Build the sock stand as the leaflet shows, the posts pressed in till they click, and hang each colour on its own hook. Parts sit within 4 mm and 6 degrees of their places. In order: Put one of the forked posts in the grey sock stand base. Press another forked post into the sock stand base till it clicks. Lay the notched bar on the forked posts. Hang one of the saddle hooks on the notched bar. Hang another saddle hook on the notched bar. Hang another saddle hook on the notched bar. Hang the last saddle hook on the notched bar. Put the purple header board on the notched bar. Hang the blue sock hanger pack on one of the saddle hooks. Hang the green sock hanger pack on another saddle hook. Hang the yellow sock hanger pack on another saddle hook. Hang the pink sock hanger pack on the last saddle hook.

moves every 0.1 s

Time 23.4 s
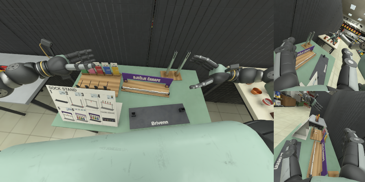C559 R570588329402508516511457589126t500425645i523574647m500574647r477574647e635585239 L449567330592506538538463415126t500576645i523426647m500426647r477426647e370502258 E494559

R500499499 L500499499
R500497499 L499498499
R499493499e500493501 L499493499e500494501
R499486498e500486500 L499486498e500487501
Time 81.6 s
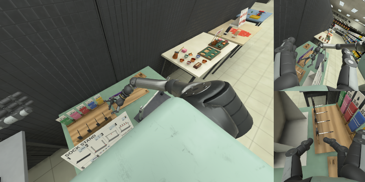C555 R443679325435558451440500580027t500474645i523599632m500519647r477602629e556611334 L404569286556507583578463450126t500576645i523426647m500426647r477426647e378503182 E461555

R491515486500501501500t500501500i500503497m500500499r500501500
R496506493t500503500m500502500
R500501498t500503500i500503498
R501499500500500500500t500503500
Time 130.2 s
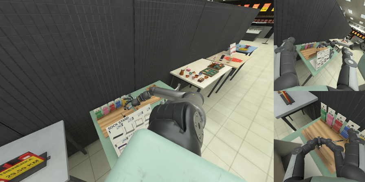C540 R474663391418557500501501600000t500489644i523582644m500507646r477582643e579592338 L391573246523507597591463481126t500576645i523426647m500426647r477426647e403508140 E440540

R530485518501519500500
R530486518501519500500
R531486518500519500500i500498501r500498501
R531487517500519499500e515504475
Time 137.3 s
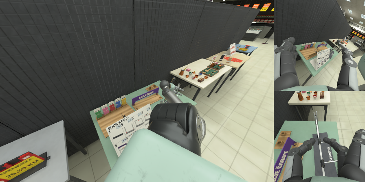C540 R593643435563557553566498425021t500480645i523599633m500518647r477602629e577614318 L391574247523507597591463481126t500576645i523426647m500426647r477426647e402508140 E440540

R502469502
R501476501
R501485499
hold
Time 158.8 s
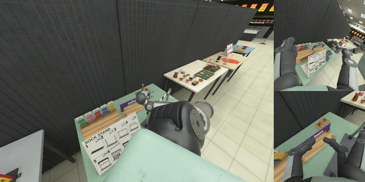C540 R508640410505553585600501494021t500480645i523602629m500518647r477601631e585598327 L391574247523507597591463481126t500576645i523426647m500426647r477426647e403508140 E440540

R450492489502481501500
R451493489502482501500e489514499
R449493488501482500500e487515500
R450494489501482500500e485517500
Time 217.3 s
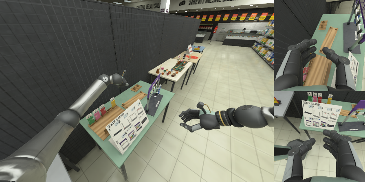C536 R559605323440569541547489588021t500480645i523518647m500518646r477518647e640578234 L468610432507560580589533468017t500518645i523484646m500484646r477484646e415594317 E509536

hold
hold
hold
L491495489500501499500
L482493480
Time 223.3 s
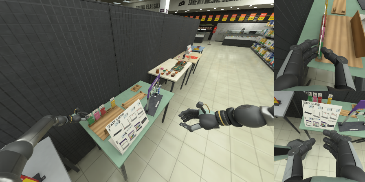C536 R559604324440569540547489588021t500480645i523518647m500518646r477518647e640578235 L374683396535564568585509448005t500512645i523489646m500490647r477488646e379602285 E509536

Lt500495500i500504500m500505500r500504500
Lt500495500i500504500m500505500r500504500
L501494499t500501500i500504500m500501500r500504500
L501485499i500504500r500504500
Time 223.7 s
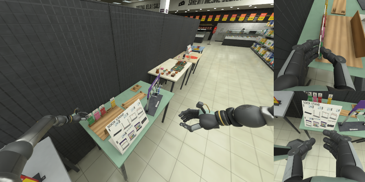C536 R559604324440569540547489588021t500480645i523518647m500518646r477518647e640578235 L374682396535564568585509448000t500510645i523493646m500493648r477492646e379602285 E509536

L501474498t500495498i500500499m500504498r500500499
L500465496t500490496i500501499m500505498r500501499
L499459491t500487494i500502498m500506497r500503498
L497455483t500489495m500507497e475480471
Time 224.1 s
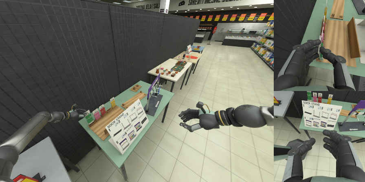C536 R559604323440569540547489588021t500480645i523518647m500518646r477518647e640578235 L374669395534564568585509449000t500508644i523495645m500492647r477494646e372599276 E509536

L497457475t500491496m500509497
L496461470m500510496
L497465468500500499500e482482465
L498468468e490495466
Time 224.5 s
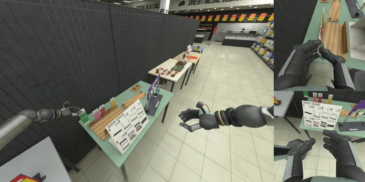C536 R559604324440569540547489588021t500480645i523518647m500518646r477518647e640578235 L372651383534564569585509449000t500507644i523497644m500492647r477495645e361588261 E509536

L497472468e495501468
L496476473e497500474
L496481480
L498490489
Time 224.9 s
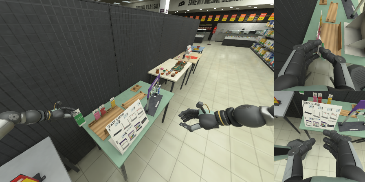C536 R559605324440569540547489588021t500480645i523518647m500518646r477518647e640579235 L371641372534564569585509449000t500507644i523497644m500492647r477495645e359589249 E509536

hold
hold
hold
B501500499
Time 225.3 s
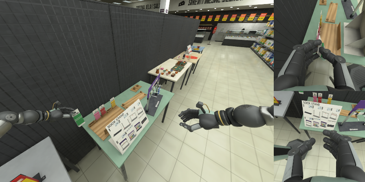C536 R559605324440569540547489588021t500480645i523518647m500518646r477518647e640579235 L371641371535564568585509449000t500507644i523497644m500492647r477495645e359589248 E509536

B507498493
B517494482
B528490471
B538487462
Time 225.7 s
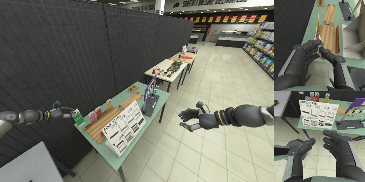C536 R560604325440569541547489588021t500480645i523518647m500518646r477518647e642579238 L371640372535564569585509449000t500507644i523497644m500492647r477495645e361589251 E509536

B546484454
B551482448
B552481445
B552481444
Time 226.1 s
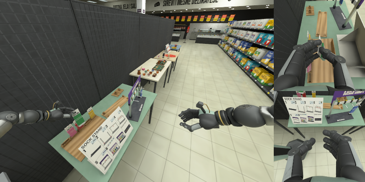C536 R560605324440569540547490588021t500480645i523518647m500518646r477518647e640579235 L371641371535564568585509449000t500507644i523497644m500492647r477495645e360589248 E509536

B551482447
B548483450
Lt500493497m500511495 B542485456
B534487463
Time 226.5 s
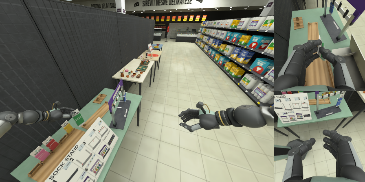C536 R559605323440569540547490588021t500480645i523518647m500518646r477518647e640578234 L370641371535564568585509449000t500507644i523497644m500492647r477495645e359589247 E509536

B525491474
B515495484
hold
hold
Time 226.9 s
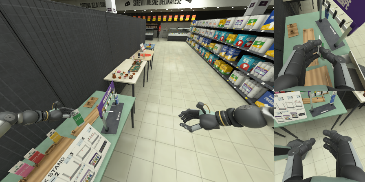C536 R559605323439569540547490588021t500480645i523518647m500518646r477518647e639578233 L370640370534564568585509449000t500507644i523497644m500492647r477495645e358589246 E509536

hold
hold
hold
hold
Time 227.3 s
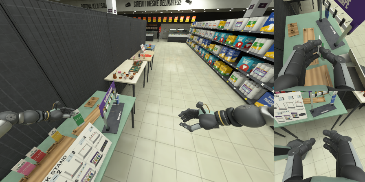C536 R560605324440569540547489588021t500480645i523518647m500518646r477518647e640579236 L371641372535564568585509449000t500507644i523497644m500492647r477495645e360589249 E509536

hold
hold
hold
hold
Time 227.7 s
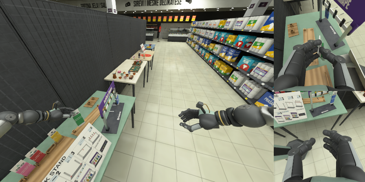C536 R559605324440569540547489588021t500480645i523518647m500518646r477518647e640579235 L370641371535564568585509449000t500507644i523497644m500492647r477495645e359589248 E509536

E505501
E526504
E558508
E589512
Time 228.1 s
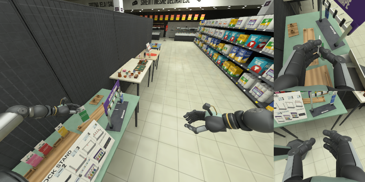C537 R568604318444569546555489583021t500480645i523518647m500518646r477518647e640578222 L384640383541564565580509441000t500507644i523497644m500492647r477495645e362588261 E514537

E607514
E605514
E584511
hold
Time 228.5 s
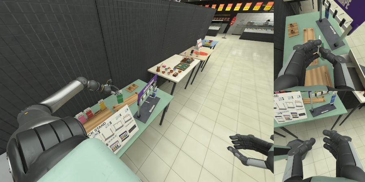C540 R599603280468569565585489552021t500480645i523518647m500518646r477518647e624577163 L460639417564564542548509413000t500507644i523497644m500492647r477495645e388587316 E539540

hold
hold
hold
hold
hold
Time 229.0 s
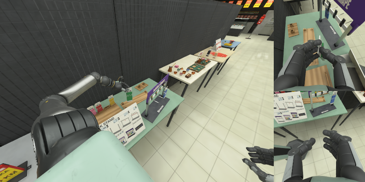C541 R603603272474569568589489545021t500480645i523518647m500518646r477518647e618577153 L475639419568564536540509409000t500507644i523497644m500492647r477495645e396587325 E544541

hold
L493488494
L485476488
L478468479500499500500
L474464473501499500500
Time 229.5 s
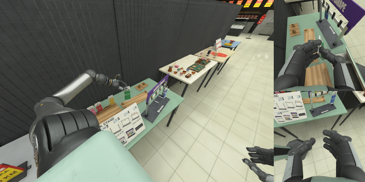C541 R603603272474569568589489545021t500480645i523518647m500518646r477518647e618577152 L470631414567564537541509409000t500507644i523497644m500492647r477495645e392588319 E544541

L474465468501499501500
L475467463500499501500
L478470458500498501500e486505466
L483474454501498500500e484501462
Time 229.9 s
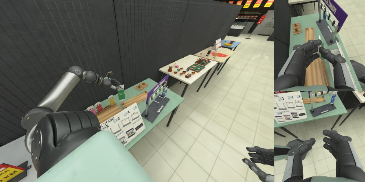C541 R603603272474569568589489545021t500480645i523518647m500518646r477518647e618577153 L459617400565564540544511411000t500507644i523497644m500492647r477495645e386592306 E544541

L494479450501498501500t500493497m500512494e489506462
L505484447501497501500e492507462
L521493453501497501500e496507470
L534502460501497501500e501510482
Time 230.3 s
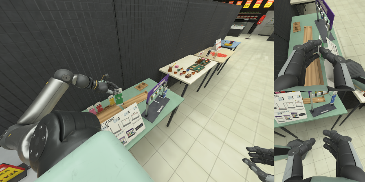C541 R603603272474569568589489545021t500480645i523518647m500518646r477518647e618577154 L460610379562565544547514413000t500507644i523497644m500493647r477495645e383594290 E544541

L544508470502497501500e504510495
L549512478502497501500
L551514487502496501500
L549515492502496501500
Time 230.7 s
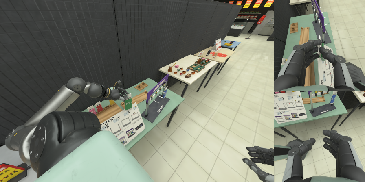C541 R603603272474569568589489545021t500480645i523518647m500518646r477518647e618577154 L481615369558564550552517416000t500507644i523497644m500493647r477495645e384597293 E544541

L538512495502497501500
L525508498501498501500e509501524
L519506499501499500500
L518507499501498500500e512507517
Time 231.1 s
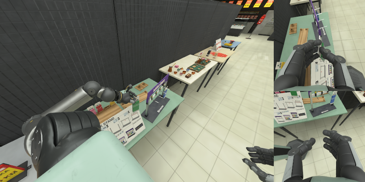C541 R603603272474569568589489545021t500480645i523518647m500518646r477518647e618577153 L494620368556564553555519419000t500507644i523497644m500493647r477495645e388597304 E544541

L519508500501498501500e527530515
L522507501501498501500e547552511
L525507502501498501500e553552509
L526507502501498501500e544536511
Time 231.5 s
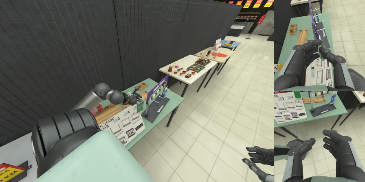C541 R603603272474569568589489545021t500480645i523518647m500518646r477518647e618577153 L504624369553564556558521421000t500507644i523497644m500493647r477495645e405615309 E544541

L526508502501498501500e528516515
L532511504502497501500e523506519
L541515507503496501500e538518510
L544516509503496501500e545527497
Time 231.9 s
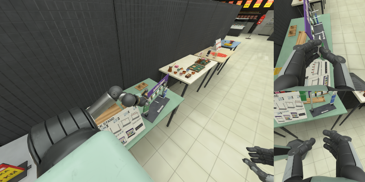C541 R603603272474569568589489545021t500480645i523518647m500518646r477518647e618577153 L519629371549563560561525425000t500507644i523497644m500493647r477495645e420622315 E544541

L541514509503496501500e534522490
L538513509503496501500e515504504
L536514511502496501500e504484529
L535515514503495501500e507474543
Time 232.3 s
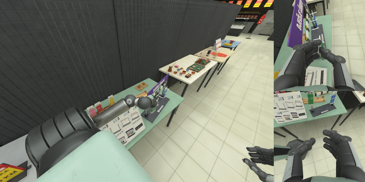C541 R603603272474569568589489545021t500480645i523518647m500518646r477518647e617577153 L536636376544563565565528429000t500507644i523497644m500493647r477495645e429624318 E544541

L537517518503495501500e520473545
L540520521503494501500e534475544
L543519524504494501500e544478537
L542520525504495502500e549485525
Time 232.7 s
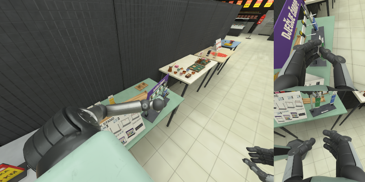C541 R603603272474569568589489545021t500480645i523518647m500518646r477518647e618577153 L554644384536561571570533436000t500507644i523497644m500493647r477495645e443614335 E544541

L541519528504495501500e553490516
L538519530503494501500e553494508
L533520534503494501500e552495503
L528520538503495501500e549495499
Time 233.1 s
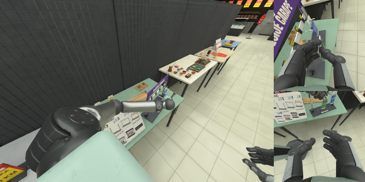C541 R602603271474569568589489545021t500480645i523518647m500518646r477518647e617577153 L570653397527558576574538444000t500507644i523497644m500493647r477495645e465611340 E544541

L518518537502496501500e540495497
L508513531502497501500
L501507520501498500500
L498503508
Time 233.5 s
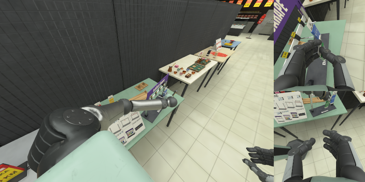C541 R602603271474569568589489545021t500480645i523518647m500518646r477518647e617577152 L576660410522557579576541450000t500507644i523497644m500493647r477495645e477609339 E544541

hold
L498500500
hold
hold
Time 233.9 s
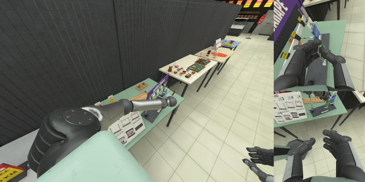C541 R602603271474569568589489545021t500480645i523518647m500518646r477518647e617577153 L576660411522557579576541450000t500507644i523497644m500493647r477495645e478609339 E544541

hold
hold
hold
L498499500
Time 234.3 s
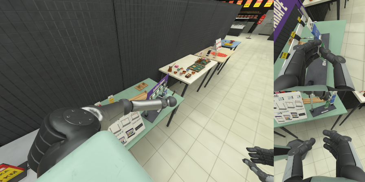C541 R602603271474569568589489545021t500480645i523518647m500518646r477518647e617577153 L576660411522557579576541449000t500507644i523497644m500493647r477495645e478609339 E544541

L498499501
hold
hold
L499499500
